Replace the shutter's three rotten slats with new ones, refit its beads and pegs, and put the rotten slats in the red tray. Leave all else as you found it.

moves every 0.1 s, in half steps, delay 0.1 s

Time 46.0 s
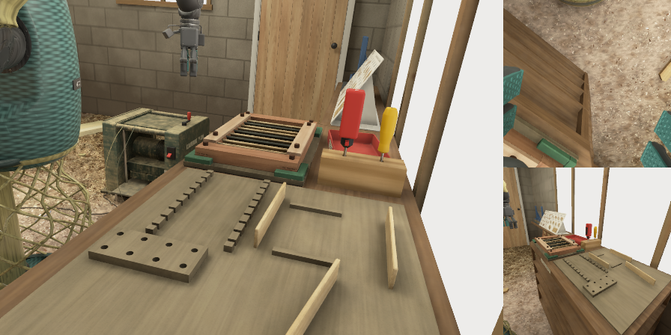C521 R454539565500600499489501599112e412401486

hold
B502500494
B508500479
B515499461
R505500497 B519499451
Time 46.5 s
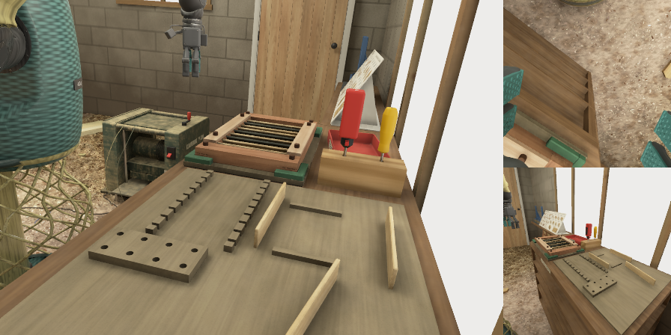C521 R459539560501600499493501600112e413401484

R503500495 B519499452
B516499461
B509500479
R497500503
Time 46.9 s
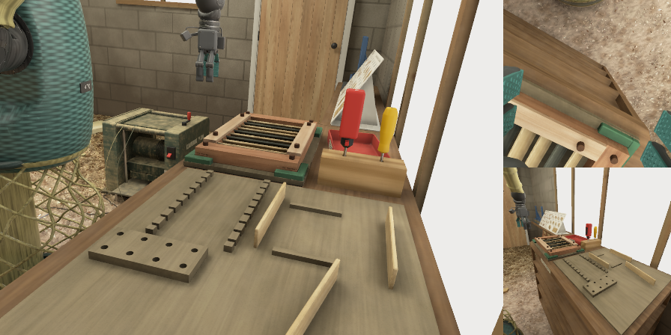C521 R473539543500600499506500600112e418401473

R496500506
hold
R502500499
hold
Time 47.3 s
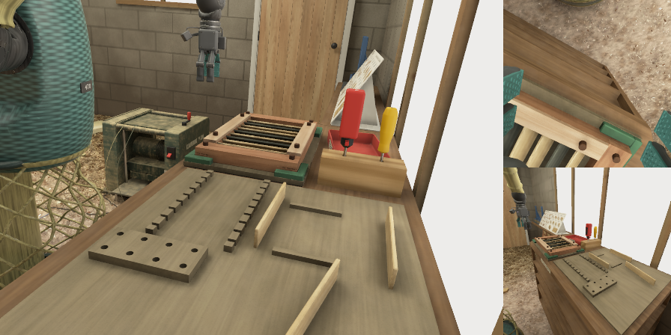C521 R473539544500600499506501600112e418401473

hold
R545504509500508500460e545522487
R594508516500516500460e574542494
R624514518501522502460e574548514
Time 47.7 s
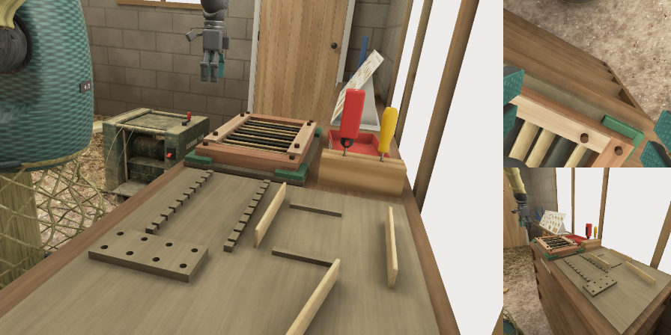C521 R479539545501600499510501600106e422402472

R618516521502524499460e563548529
R589530518502520499460e552546534
R559546511502514499473e540540533
R530536504e522524521
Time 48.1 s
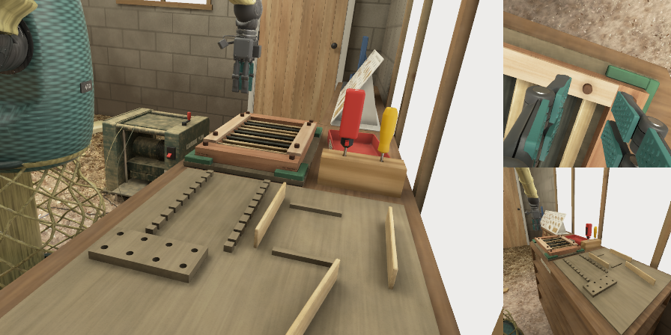C521 R502544549499600500525500597032e436413477

R508512503499502498500e506506508
hold
hold
R495526498500500500494
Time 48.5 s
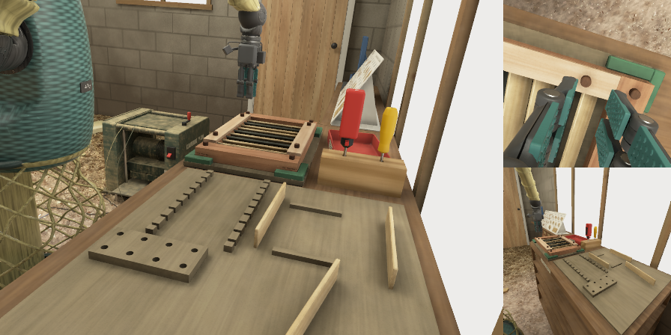C521 R504547549500600500527500596030e439416479

R490548498e520518500
R486558497499500498500e529524492
R490554498
R493544499
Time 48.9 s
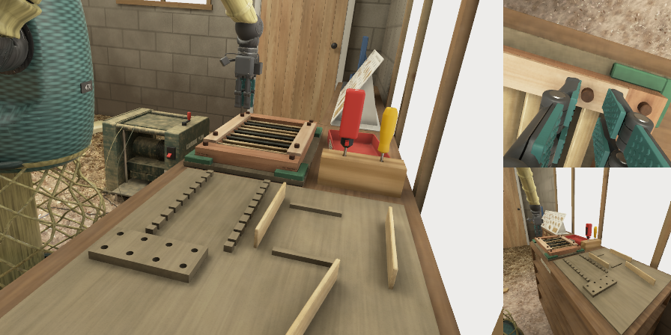C521 R502557549500600500527500596024e443420479

R496532502
R498518501
hold
hold
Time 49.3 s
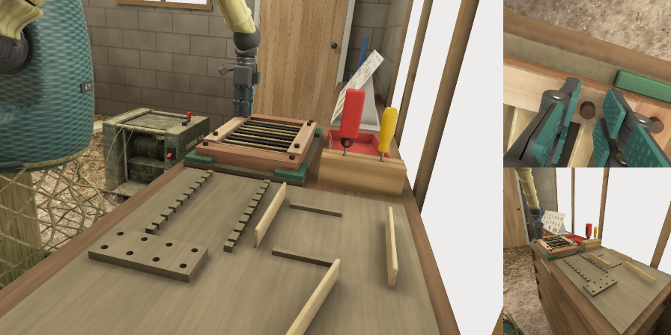C521 R501563549500600500527500596024e446422481

R500498500500500500476
hold
hold
R500500500
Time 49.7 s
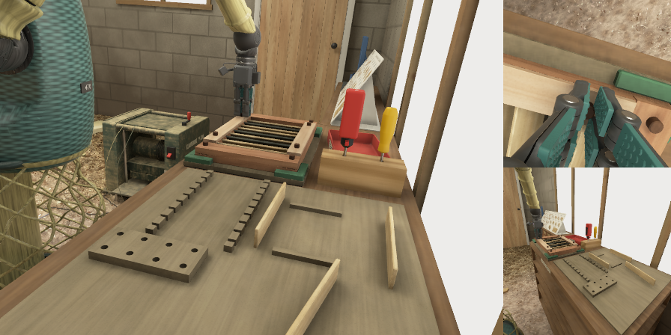C521 R501563549500600500527500596008e446422481

hold
hold
R500498500500454500500
R500494500500408500500e546522434
R501492497502390499500
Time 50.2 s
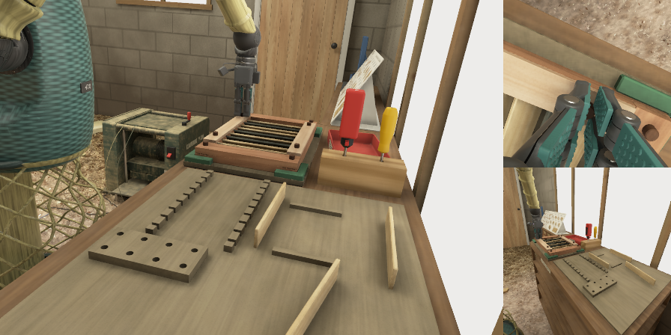C521 R501563549501600499503501600008e447423479

R501492497502390499500
R499492498500390500500e548540431
R499494498498390501500e547546434
R501494497500390500500
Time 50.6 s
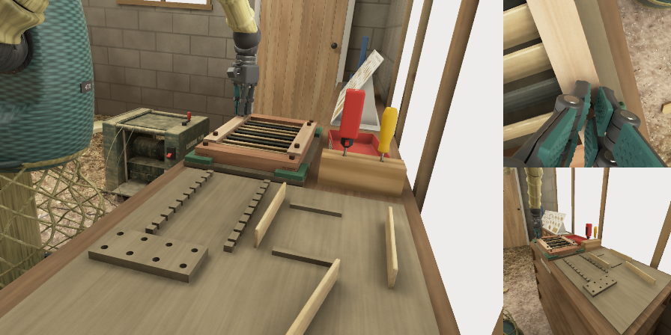C521 R501562549501600500428501570007e458430464

R499496498500388500500e543548442
R499496498499388498500
R499496498498406501500e531544460
R499496498498484501500
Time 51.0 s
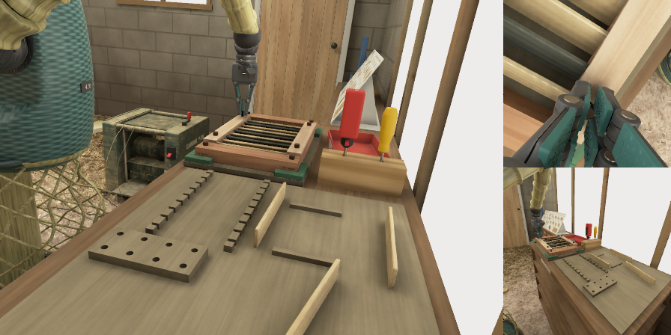C521 R501561549501600501400501494007e467441451

R499496498500564500500e478470525
R497496499498604501500
R498496501498612501500e459446555
R500496500498614501500
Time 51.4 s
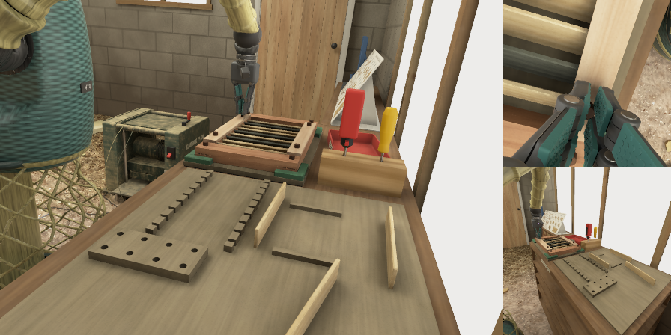C521 R501561549500600500408500538007e465438454

R500496500500614500500
R498496501500612500500e450456561
R498496501500612500500
R500498500500612500500
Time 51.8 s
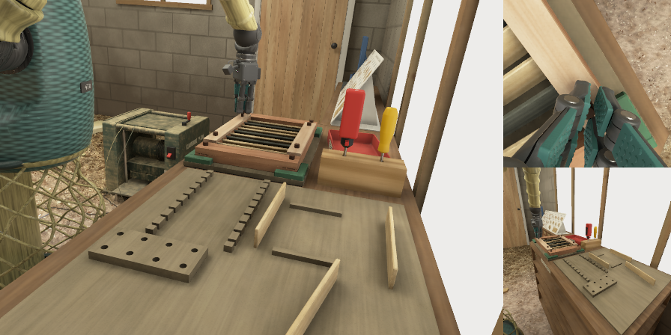C521 R501560549501600500468500595007e455427467

R501498502500602500500e454472564
R501498502500564500500
R500498500
hold
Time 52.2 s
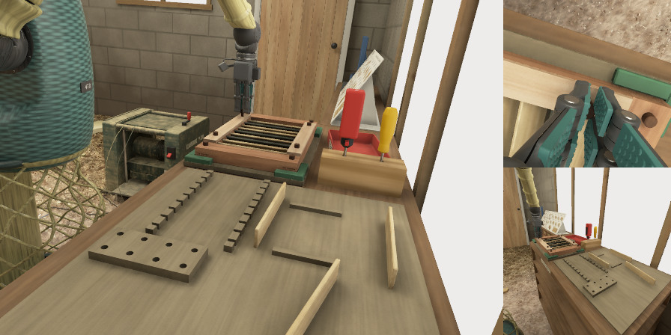C521 R501560549501600500527500596007e445421479

R500498500500500500500
R500494500
R500474500
R499452494
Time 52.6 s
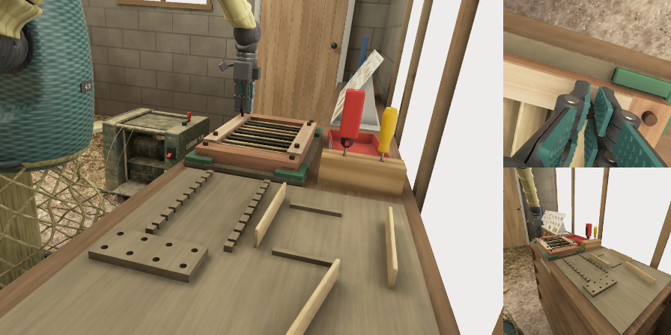C521 R501559549501600500527500596007e445421479

R494444461
R489452424
R487468395e475464413
R483484381e479470407
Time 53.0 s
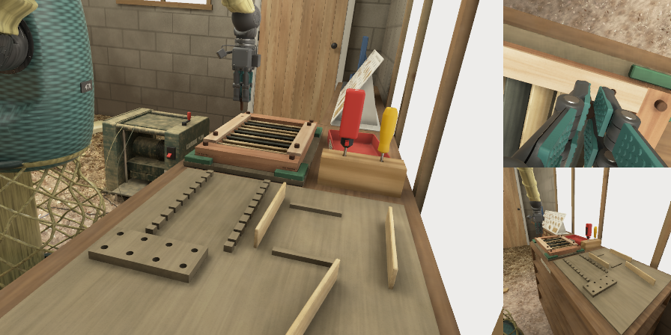C521 R500548537501600500527499596007e440414470

R482494375e478474409
R482498375e475476413
R482502373e474480415
R482504373e474484415
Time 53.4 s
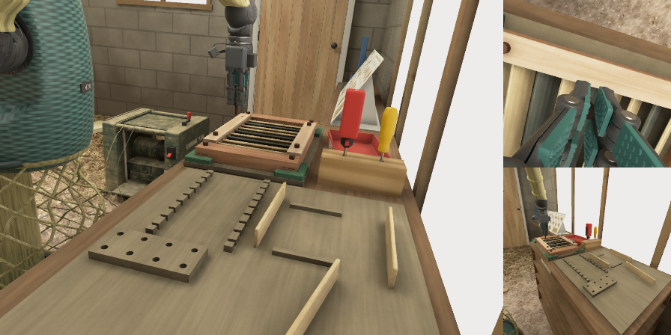C521 R496547511501600501527499596007e435408450

R484504374e471488414
R484504374e470490415
R484504374e466492417
R483502375e464494417
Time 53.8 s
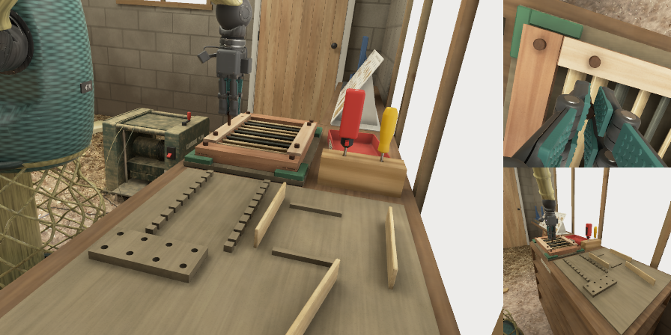C521 R493548483501600501527499596007e428405430

R482504375e461498416
R484504372e460502417
R484504372e458504418
R484504374e454506420
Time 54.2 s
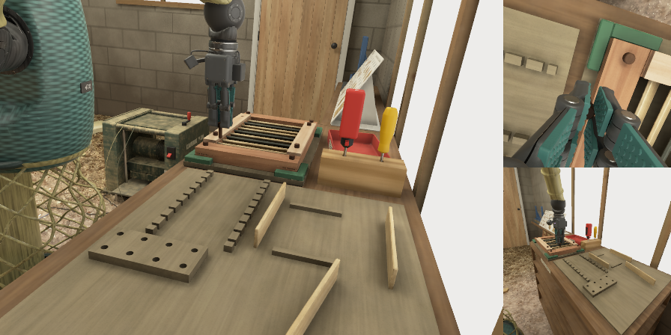C521 R489549455501600501527499596007e420405410

R484504372e453510422
R484504372e449512424
R484502372e448516425
R484502374e447518427
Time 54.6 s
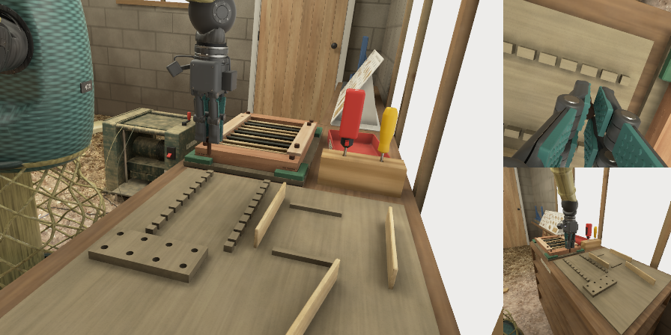C521 R485549428500600502527498596007e409407391

R484504372e446520432
R484506372e448522435
R485506371e449526437
R484508374e451528443
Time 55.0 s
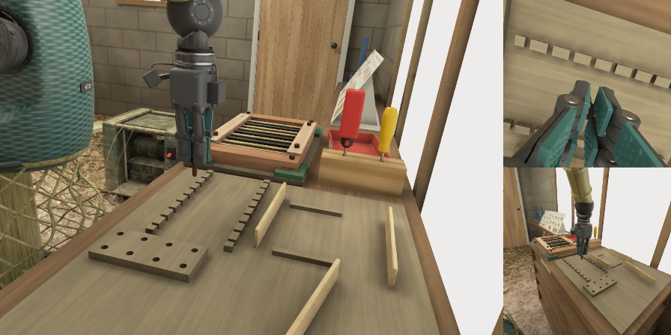C521 R482550400501600502527498596007e397413374

R485512376e455530447
R486516382e462530453
R488524403e480528463
R491530430e492522473
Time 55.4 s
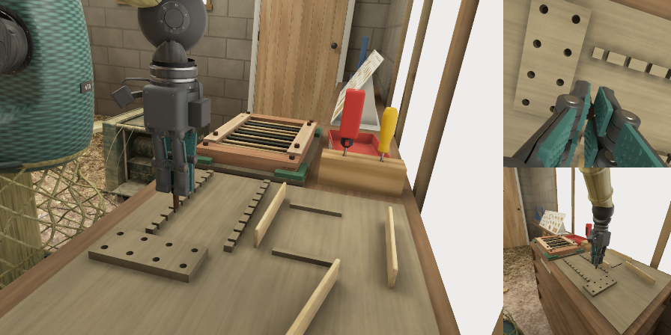C521 R479554375501600502527498596007e386420361

R497520462e502512488
R499506487e502502499
Re502496504
hold
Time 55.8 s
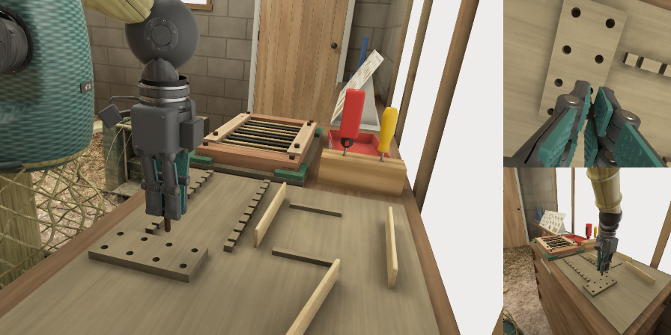C521 R478558368500600501527499596007e385424357

hold
hold
R501510502
R503520503
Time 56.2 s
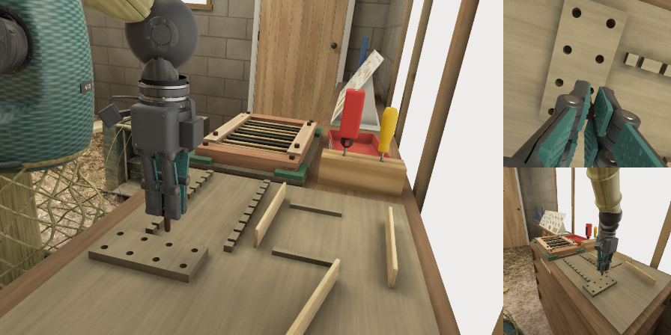C521 R478558368500600500527500596007e386423358

R504526505
R504526505498500501500e521508498
R502522504e516508497
R499520503
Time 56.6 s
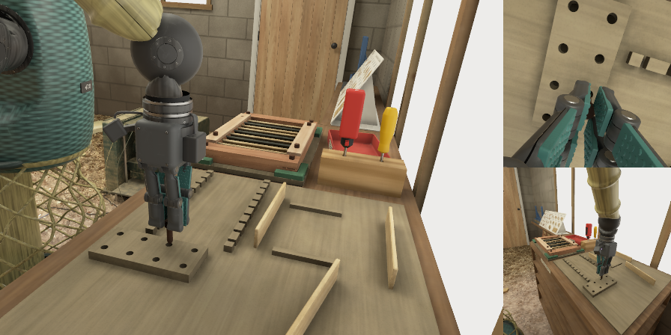C521 R479563368500600500527500596007e390425357

R500520500
R500520500
hold
hold
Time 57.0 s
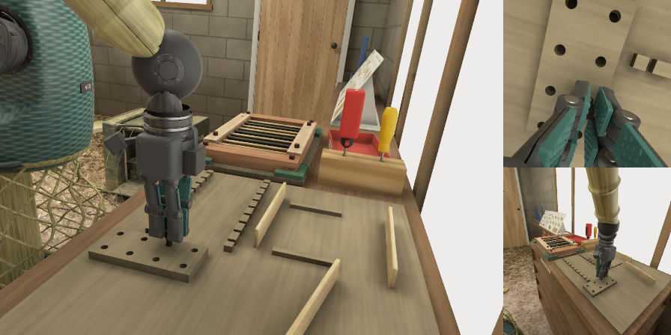C521 R479567368500600500527500596008e393426357

hold
R501500502500500500516
hold
hold
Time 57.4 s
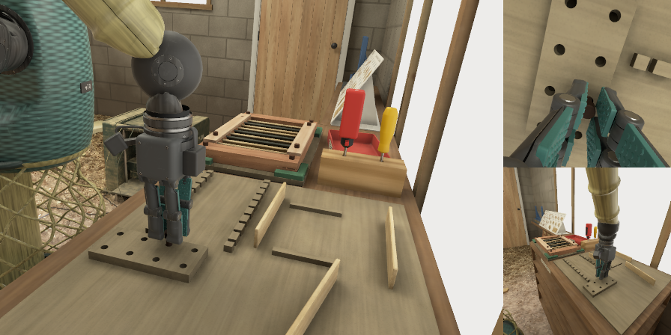C521 R479568369500600500527500596021e393426357

hold
hold
hold
R500500500
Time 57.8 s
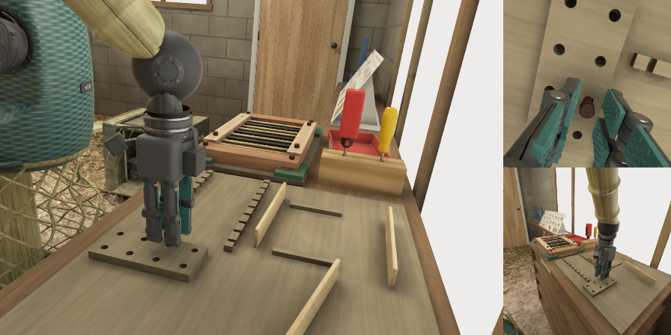C521 R479568369500600500527500596024e393426357

hold
hold
hold
hold
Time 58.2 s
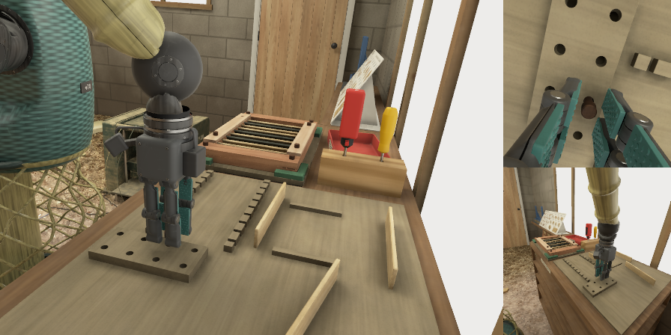C521 R479568368500600500527500596024e393426357

hold
hold
hold
hold
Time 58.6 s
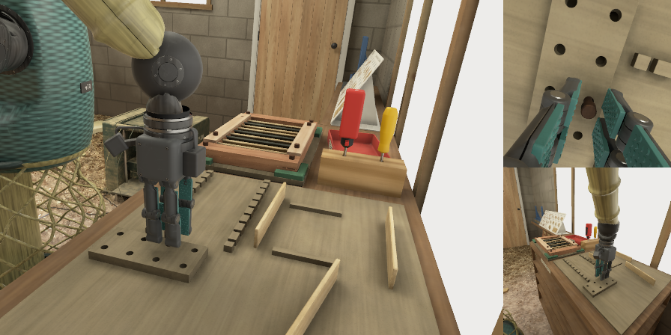C521 R479568368500600500527500596024e393426357

R499482503
R499464507500500500506
R502450534e481476517
R503446566e489468531
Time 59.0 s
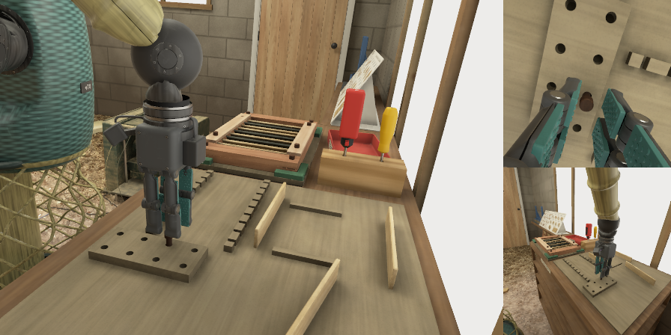C521 R479563370500600500527500596028e391425358

R507456595e508462544
R506470613e525462552
R507480621e536464558
R507486621e542468560
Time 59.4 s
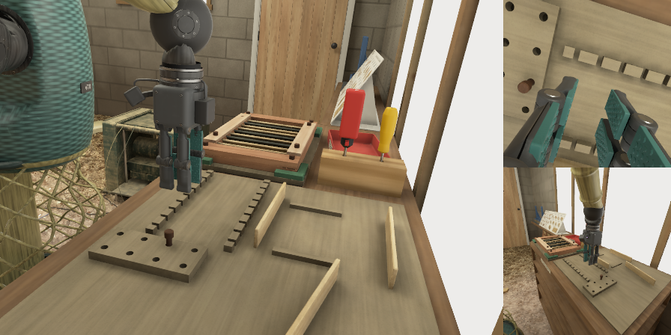C521 R480554391500600499527501596030e393417367

R507490621e544472561
R506492624502498499500e543474564
R506492624e544476566
R508490623e543478569
